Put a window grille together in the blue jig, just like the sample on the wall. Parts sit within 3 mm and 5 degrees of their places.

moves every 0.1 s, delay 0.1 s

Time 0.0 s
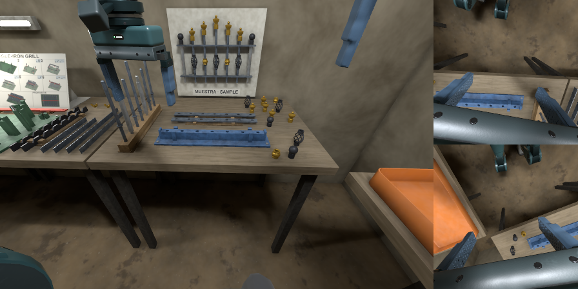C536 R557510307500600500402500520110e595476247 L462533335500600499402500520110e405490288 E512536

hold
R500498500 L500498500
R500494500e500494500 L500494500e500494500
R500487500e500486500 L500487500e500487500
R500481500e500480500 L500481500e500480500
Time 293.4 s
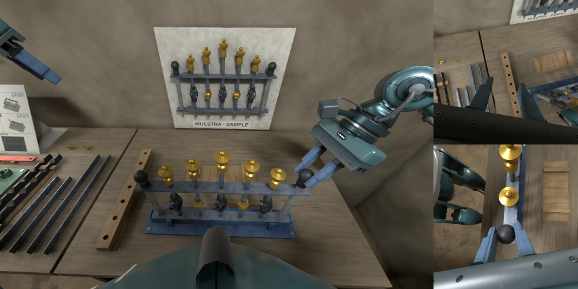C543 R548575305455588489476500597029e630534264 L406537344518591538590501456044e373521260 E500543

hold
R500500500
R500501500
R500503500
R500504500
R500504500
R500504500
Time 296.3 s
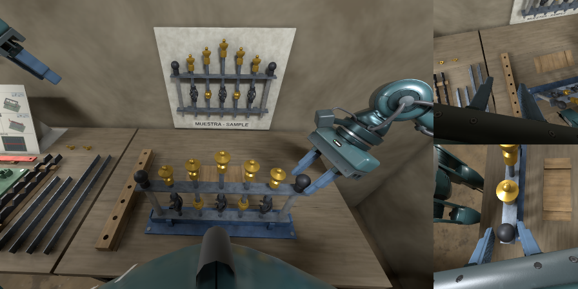C543 R551578306455588489476500597040e631535263 L406537344518591538590501456044e373521260 E500543

R526476510500501500500
R526476513500507500500
R521480515500514500500
R517482516500518499500
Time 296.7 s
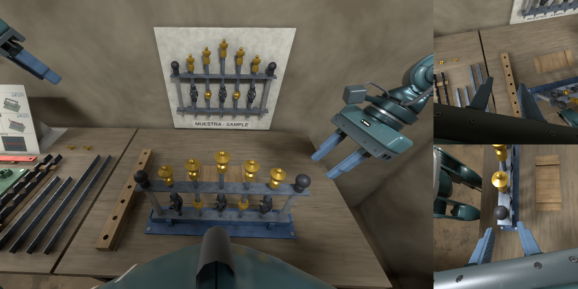C543 R561569311454588493486500599040e633534258 L406537344518591538590501456044e373521260 E500543

R516483518499519499500
R516484519499519499500
R517484519500519499500
R517484518500519499500
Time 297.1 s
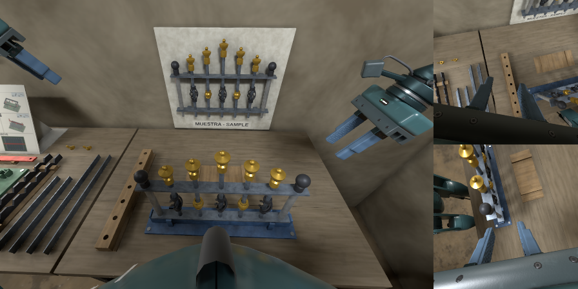C543 R568562318455589506514501599040e633533256 L406537344518591538590501456044e373521260 E500543

R517483518500519499500
R516484519500519499500
R516484519500519499500
R517484519500519499500
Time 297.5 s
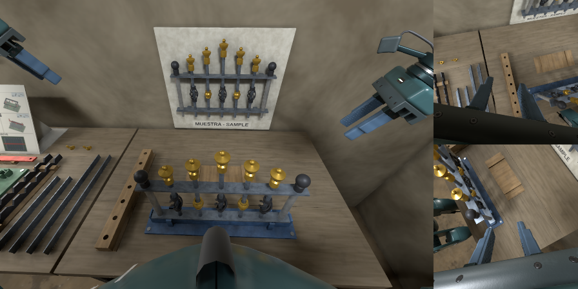C543 R575555326459589518542501591040e633532257 L406537344518591538590501456044e373521260 E500543

R517483518500519499500
R517483518500519499500
R518484518500519499500e497491506
R518484518500519499500
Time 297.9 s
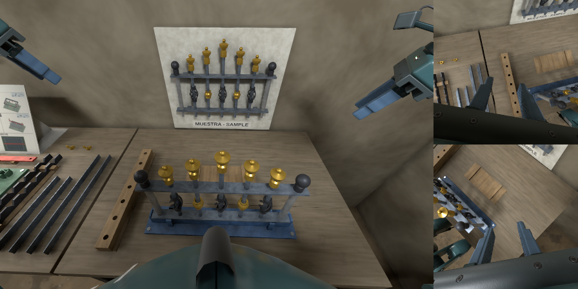C543 R582548334466590528565501576040e632529259 L406537344518591538590501456044e373521260 E500543

R518483517500519499500
R518484517499519499500
R517484517499519499500
R515485515500517499500
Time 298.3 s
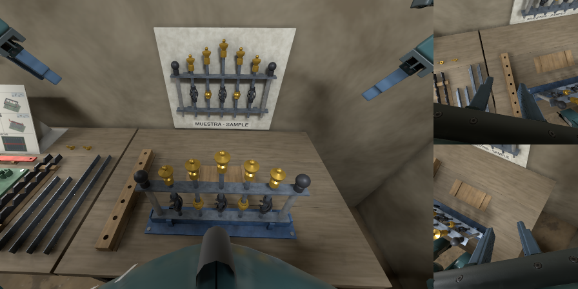C543 R590541341476591535584501555040e630526262 L406537344518591538590501456044e373521260 E500543

R512488512501513499500
R510492509500509499500
R507495506500506499500
R503497503500504500500
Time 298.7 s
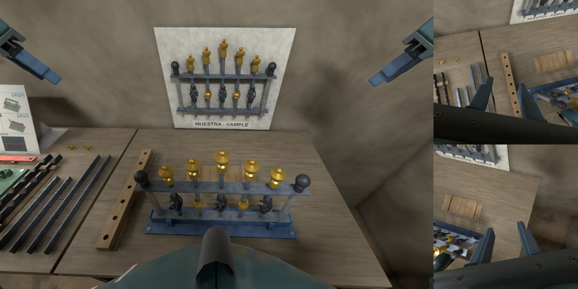C543 R594537345482591538591500542040e629524265 L406537344518591538590501456044e373521260 E500543

hold
hold
hold
hold
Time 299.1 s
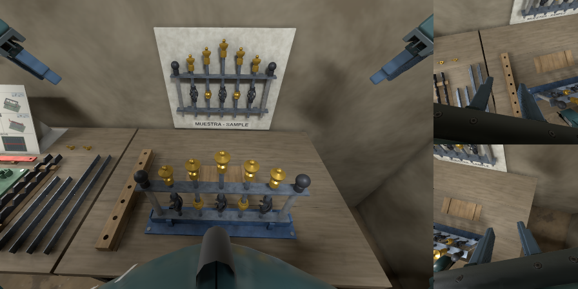C543 R594537346483591539592500540040e629524265 L406537344518591538590501456044e373521260 E500543

hold
hold
hold
hold
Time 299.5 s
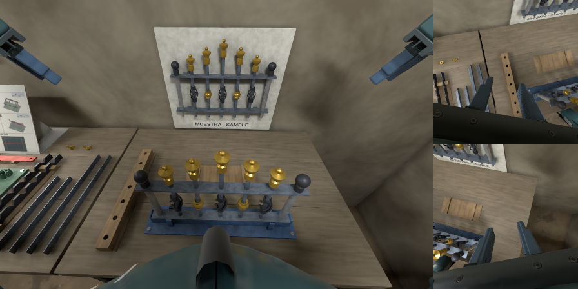C543 R594537346483591539592500540040e629524265 L406537344518591538590501456044e373521260 E500543

hold
hold
hold
hold
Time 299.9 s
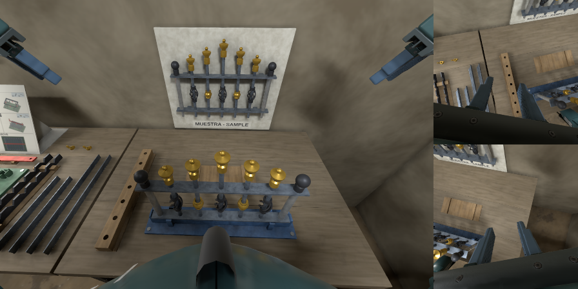C543 R594537346483591539591500540040e629524265 L406537344518591538590501456044e373521260 E500543

done
